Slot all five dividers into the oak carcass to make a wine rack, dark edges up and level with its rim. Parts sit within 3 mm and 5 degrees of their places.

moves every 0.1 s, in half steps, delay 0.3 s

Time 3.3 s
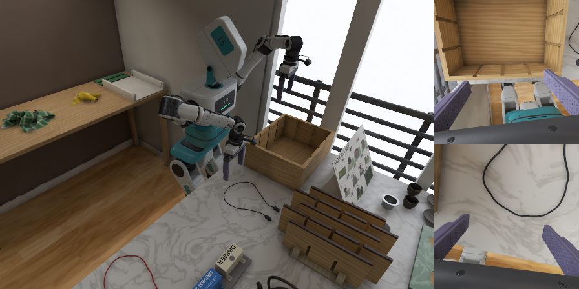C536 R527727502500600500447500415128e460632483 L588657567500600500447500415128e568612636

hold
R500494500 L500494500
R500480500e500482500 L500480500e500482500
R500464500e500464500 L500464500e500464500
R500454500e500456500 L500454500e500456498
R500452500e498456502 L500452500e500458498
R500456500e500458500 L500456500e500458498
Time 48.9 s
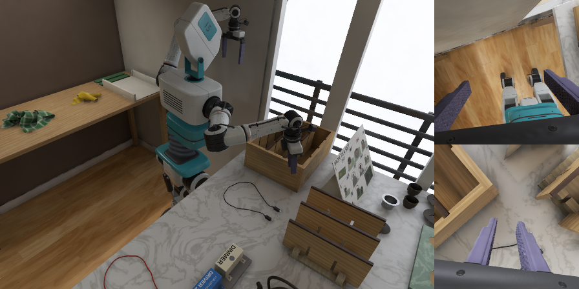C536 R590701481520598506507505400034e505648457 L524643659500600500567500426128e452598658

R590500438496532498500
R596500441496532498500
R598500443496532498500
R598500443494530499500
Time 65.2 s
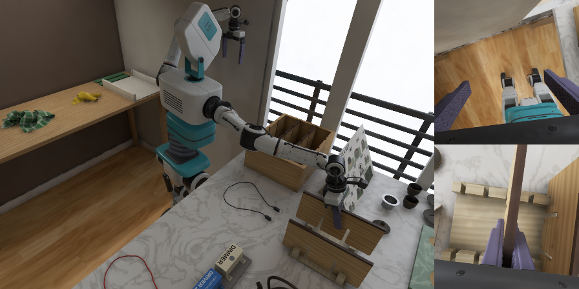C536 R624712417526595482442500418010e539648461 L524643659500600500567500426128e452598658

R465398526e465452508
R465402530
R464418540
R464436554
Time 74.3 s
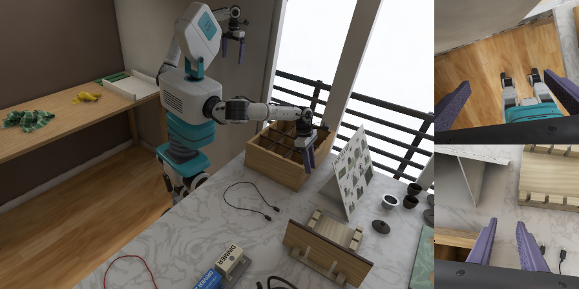C536 R610701477529593479441500419034e521623466 L524643659500600500567500426128e452598658

R500502393498500498500
R500500393
R500500393498498498500
R500502393
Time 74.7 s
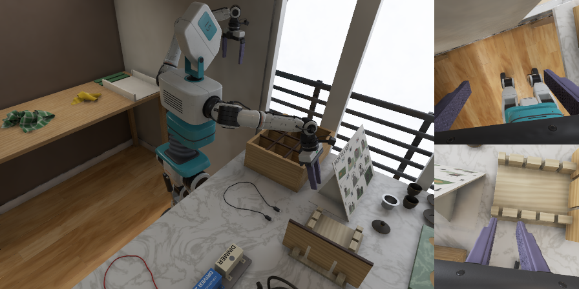C536 R610702454530593479441501419034e516627463 L524643659500600500567500426128e452598658

R500502393
R500500393496500498500
R500500393
R500500395
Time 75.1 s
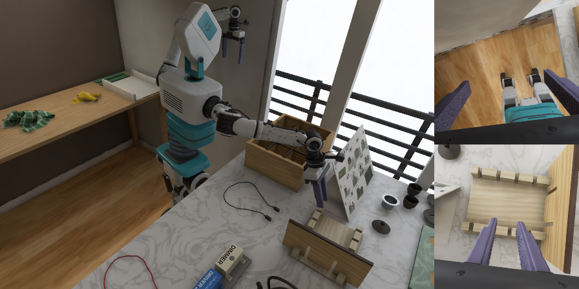C536 R610702430531592479442501418034e516634461 L524643659500600500567500426128e452598658

R502500405498500498500
R501500421
R502500445
R502500466
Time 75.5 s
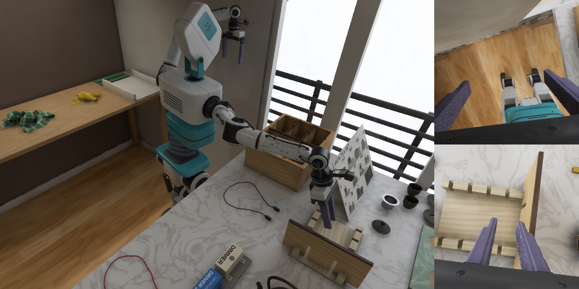C536 R610702406532592478442500418034e524642459 L524643659500600500567500426128e452598658

R502498484
hold
hold
hold
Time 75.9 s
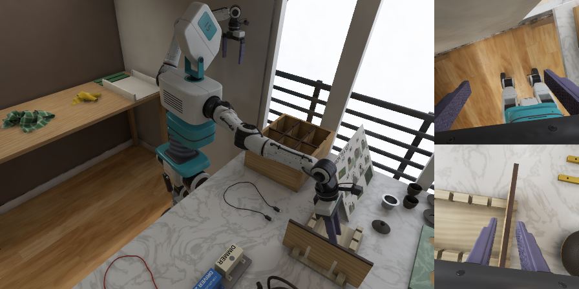C536 R610702393533592478443501418034e534647460 L524643659500600500567500426128e452598658

R500516500
R500534500
R500558500498500498500
R500578500
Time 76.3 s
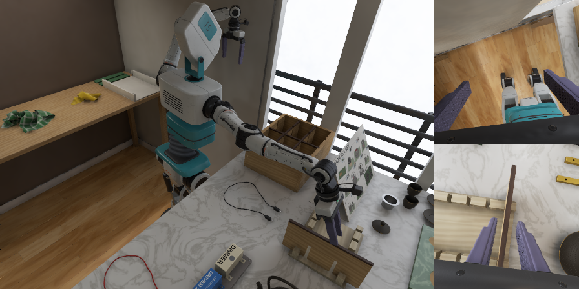C536 R610702393533592477442500418034e534647460 L524643659500600500567500426128e452598658

R500588500
R500586500
R500566500
R498540500500500500466e502512500
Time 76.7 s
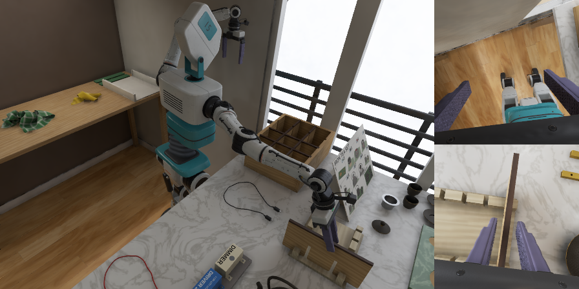C536 R610712393533591476442500418034e531652458 L524643659500600500567500426128e452598658

R498518500
R500506500
hold
R500502500
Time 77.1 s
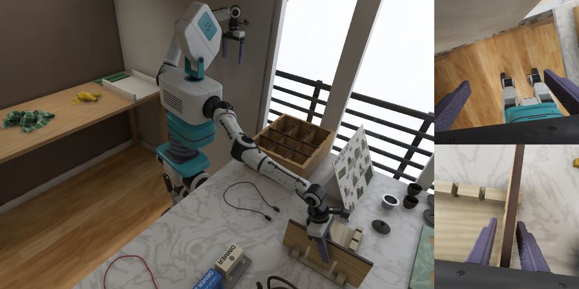C536 R610729393534591476442500418034e531659458 L524643659500600500567500426128e452598658

hold
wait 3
R500484500
R500462500
R498428500
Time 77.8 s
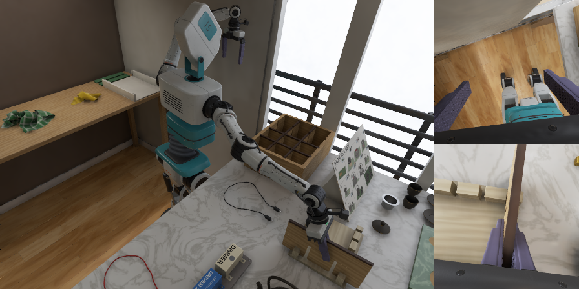C536 R610730393534591476442500418010e531659458 L524643659500600500567500426128e452598658

R496400502
R492390505
R491392505
R491392507
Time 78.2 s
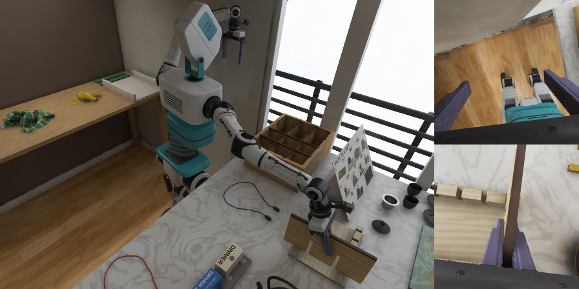C536 R610719393533591476442500418010e531655458 L524643658500600500567500426128e452598658

R489392507
R490400515e502450514
R489410523e490448515
R487430544
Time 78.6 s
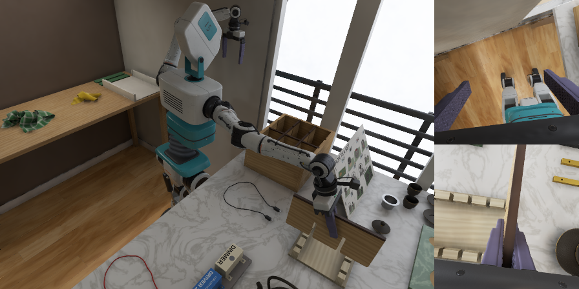C536 R608695394533591476442499418010e530644459 L524643658500600500567500426128e452598658

R485454564502500500500
R483476584
R481492601502500500500
R480500609e430494500
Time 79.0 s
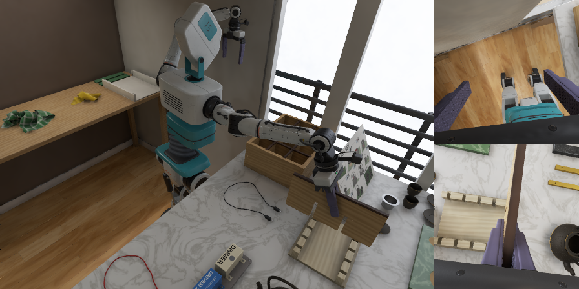C536 R605677402533591476442499418010e526634462 L524643659500600500567500426128e452598658

R482502609e447520490
R482502609e462538484
R482502607502502500500e478548482
R484500608e494554481
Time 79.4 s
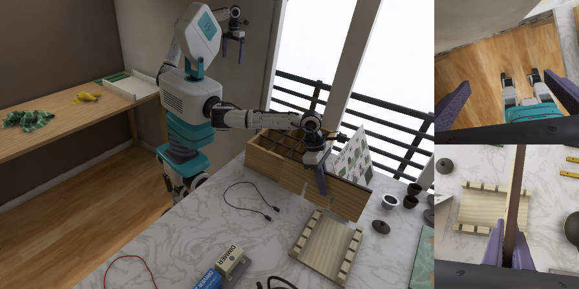C536 R602675421533591475442499419010e510628463 L524643659500600500567500426128e452598658

R484500608e510560479
R484500608e522556481
R484500608e525528491
R484500608e526502499
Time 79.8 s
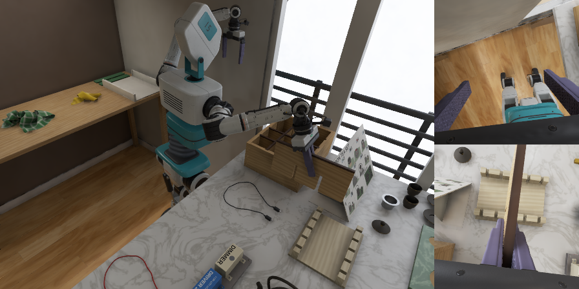C536 R597675447533591475441499419010e504638459 L524643659500600500567500426128e452598658

R484500610502500502500e528486503
R492500608e533472506
R500504607e545466511
R512508607504500502500
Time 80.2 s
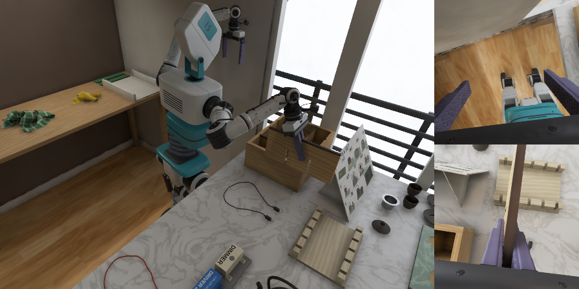C536 R593675470533591475441499419010e508644457 L524643659500600500567500426128e452598658

R524510606e573462522
R534510605e578454532
R540512604e593468538
R544512604504500502500e605486541
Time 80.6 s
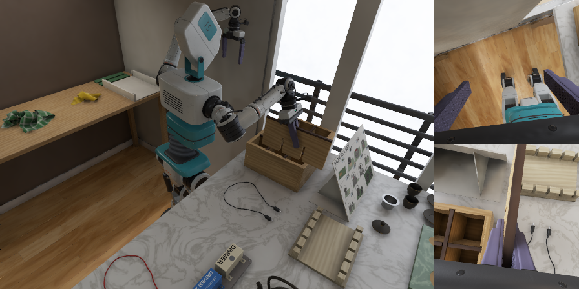C536 R594676493532591475440499420010e518637460 L524643659500600500567500426128e452598658

R546514602e606494549
R543514596e589488555
R540512590504500500500e565470561
R540510592e550452573
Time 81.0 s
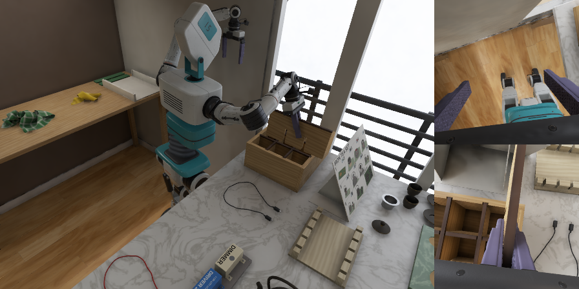C536 R602679515531592475440499420010e538629468 L524643659500600500567500426128e452598658

R543510598504500500500e546446585
R546512602e543452594
R546512602506500499500e541464596
R546512602506500501500
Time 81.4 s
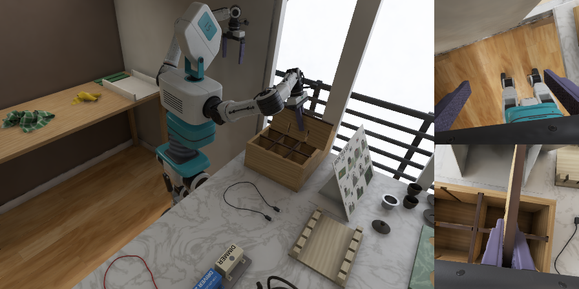C536 R611682535530592475439498421010e554622483 L524643659500600500567500426128e452598658

R545510600e543496594
R540510590e547518575
R534508575e543528558
R526504553e529524541
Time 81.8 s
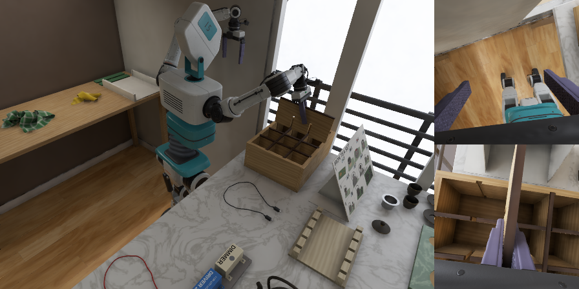C536 R620685557528593476439498421010e564613505 L524643659500600500567500426128e452598658

R518500532504500500500e517518524
R510498517e509510509
hold
hold
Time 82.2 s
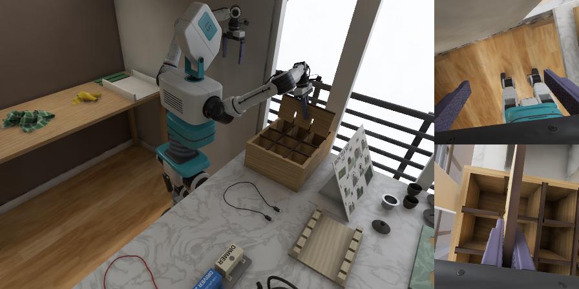C536 R626688572528593477439499421010e572617520 L524643659500600500567500426128e452598658

hold
hold
R498510498
R498520498
R498522498
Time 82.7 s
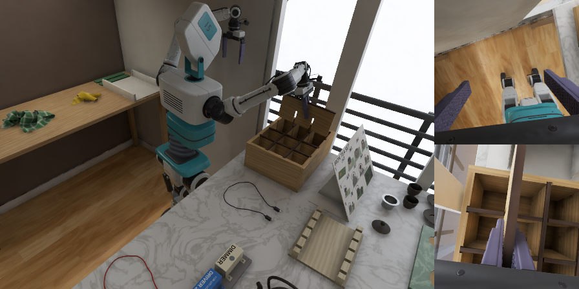C536 R627688573528593478439500421010e574618521 L524643659500600500567500426128e452598658

R500518500
R502514500
R502512498
R500510498
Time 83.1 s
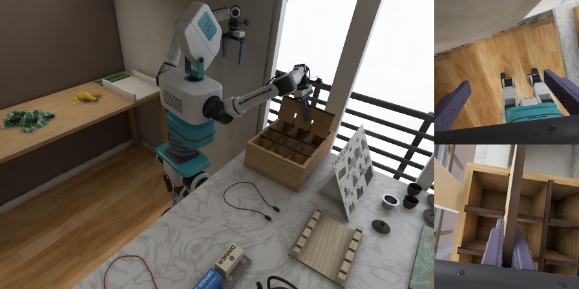C536 R627691573528593478439500421010e574619521 L524643659500600500567500426128e452598658

R500510500500500498500
R498514502498500496500
R496520502495500494500
R496522502495500494500
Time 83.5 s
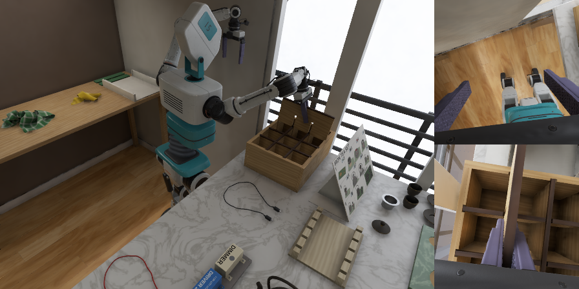C536 R627694573528593478439500421010e575621521 L524643659500600500567500426128e452598658

R496518502496500496500
R498508502
hold
R498498500
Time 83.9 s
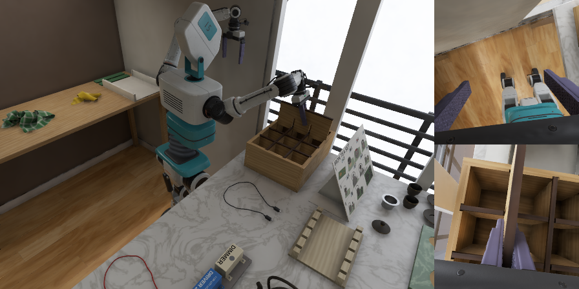C536 R627699573532592475439500421010e575621523 L524643659500600500567500426128e452598658

hold
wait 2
R498498500500500498500
hold
hold
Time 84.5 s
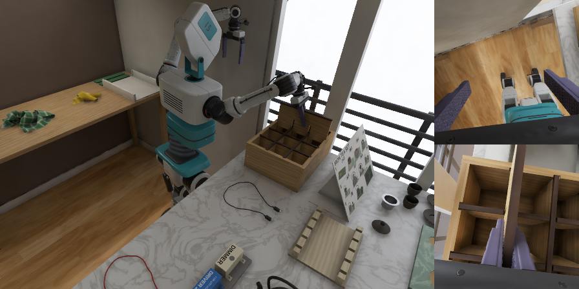C536 R627700573533591475439500421010e576621524 L524643659500600500567500426128e452598658

hold
R500508500
R498528500
R498554498
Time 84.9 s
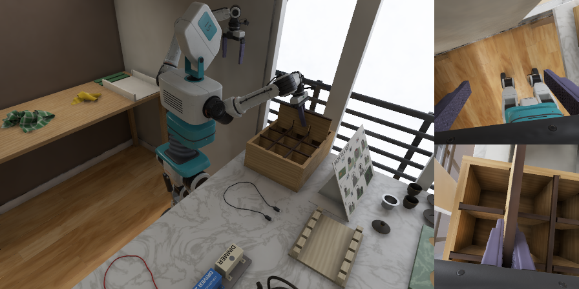C536 R626700573533591474439500421010e575621523 L524643659500600500567500426128e452598658

R500574498
R500584500
R498584500
R498570500
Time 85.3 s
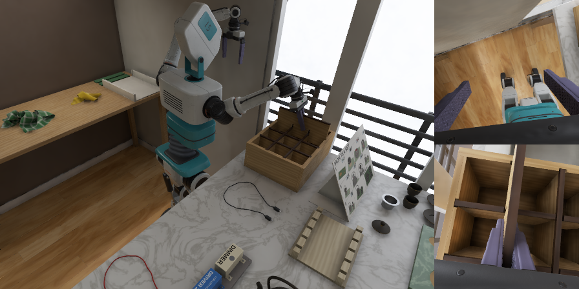C536 R626709573534591475439501421010e577623524 L524643659500600500567500426128e452598658

R498552500
R498536500
R498522500
R498512500500500500524
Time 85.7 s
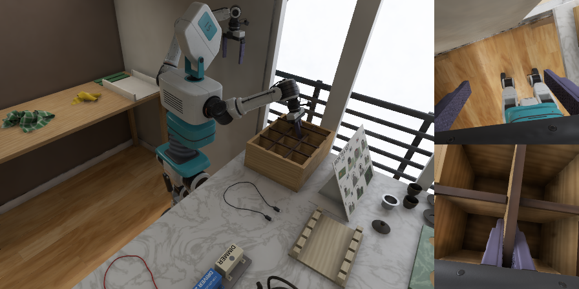C536 R626726573533591474439500421010e580629528 L524643659500600500567500426128e452598658

R500506500
hold
R498500500500500498500
R498500500
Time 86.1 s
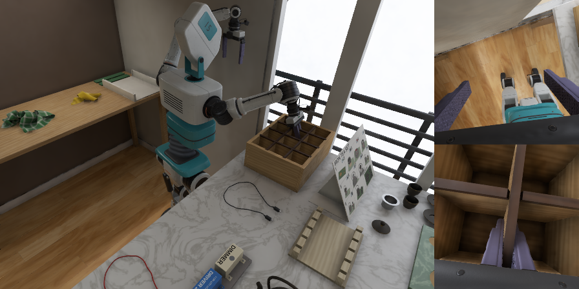C536 R626731573533591474439500421010e582631530 L524643659500600500567500426128e452598658

hold
hold
hold
hold
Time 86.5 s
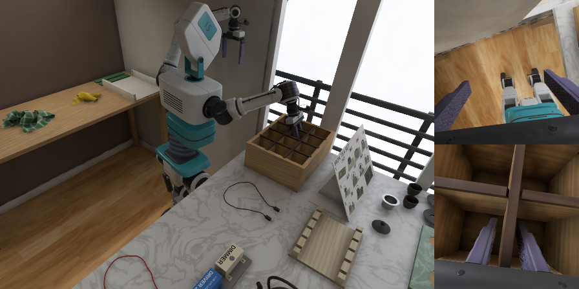C536 R626731573533591475439500421034e582631530 L524643659500600500567500426128e452598658

R500484500
R500466500
R500440500
R500418500
R500406500
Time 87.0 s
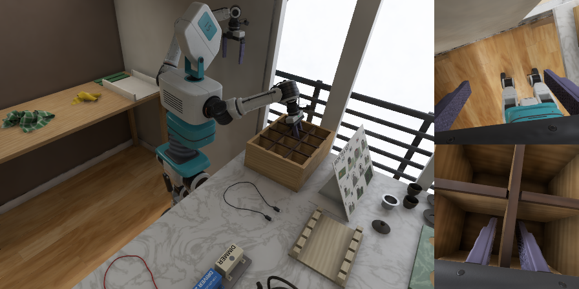C536 R626729573534591474439500421034e581630530 L524643659500600500567500426128e452598658

R500402500e485480477
R500402500e490488479
R502404498e489484487
R500414500
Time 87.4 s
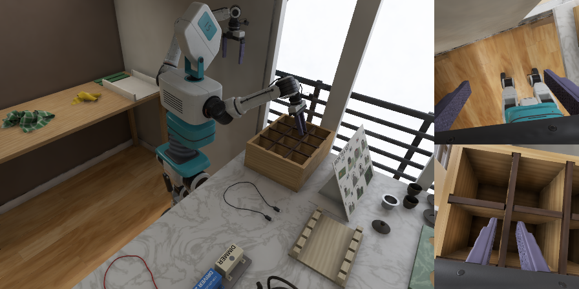C536 R626710573534591475439501421034e578624525 L524643659500600500567500426128e452598658

R498426500
R500446500
R502468500
R502486500
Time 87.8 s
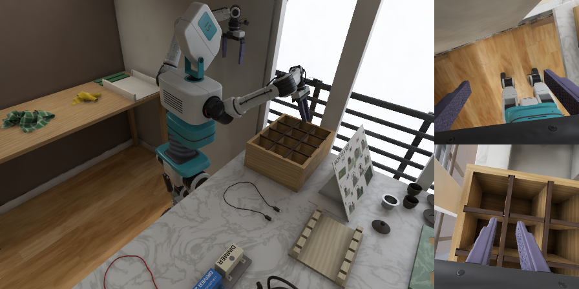C536 R626690573534591475439501421034e575620522 L524643659500600500567500426128e452598658

hold
hold
hold
hold
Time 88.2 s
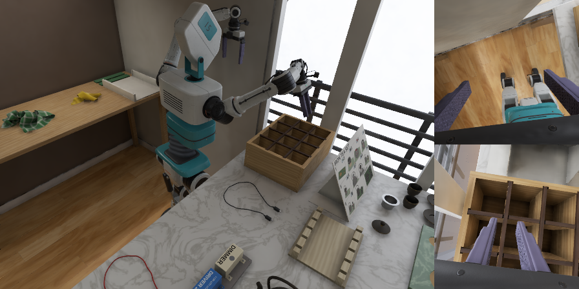C536 R626684573534591475439500421034e573618522 L524643659500600500567500426128e452598658

R500502500
hold
hold
hold
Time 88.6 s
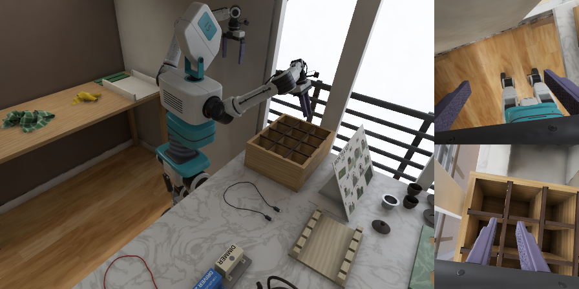C536 R626684573534591474439500421034e573618522 L524643659500600500567500426128e452598658

hold
hold
hold
hold
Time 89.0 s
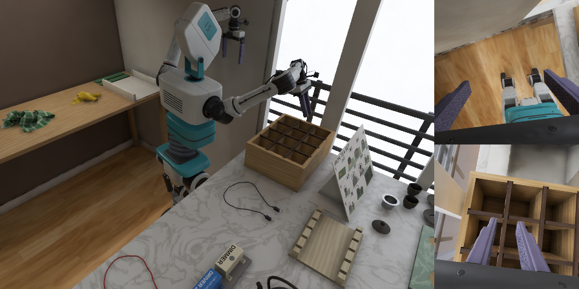C536 R626684573534591474439500421034e573618522 L524643659500600500567500426128e452598658

done
